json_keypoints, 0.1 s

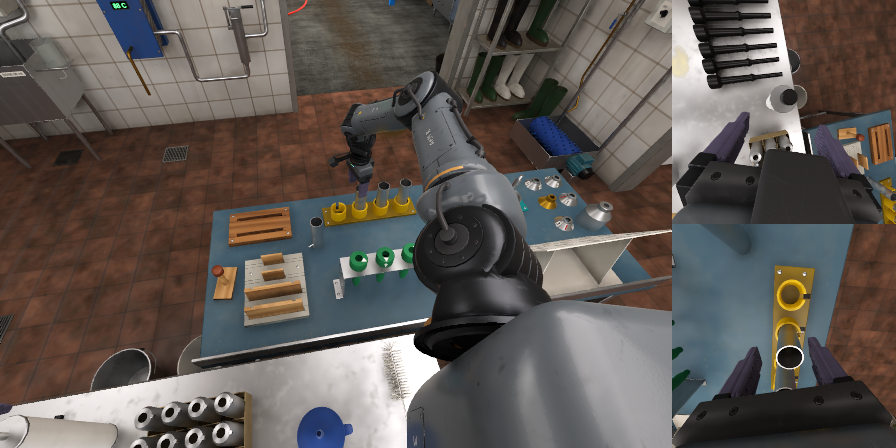R 183 -803 177, 0 0 -100, 52 -85 0, 66. L 667 -2 425, 40 -14 -90, -7 -99 12, 94. Base. Head -83 54. Camera 169 -73 937, 7 -59 -80, -99 -12 0
{"right": {"points": [182.7, -802.8, 297.1, 160.4, -766.3, 177.1, 204.9, -839.4, 177.2]}, "left": {"points": [618.9, 15.3, 533.4, 662.7, -58.4, 431.9, 671.2, 54.4, 417.7]}, "base": [0.0, 0.0, 0.000], "head": [-1.447, 0.935]}

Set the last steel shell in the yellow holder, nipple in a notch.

{"right": {"points": [218.8, -761.0, 301.1, 195.6, -725.1, 181.1, 242.0, -797.0, 181.1]}, "left": {"points": [619.3, 16.1, 533.7, 663.1, -57.5, 432.1, 671.6, 55.3, 418.0]}}
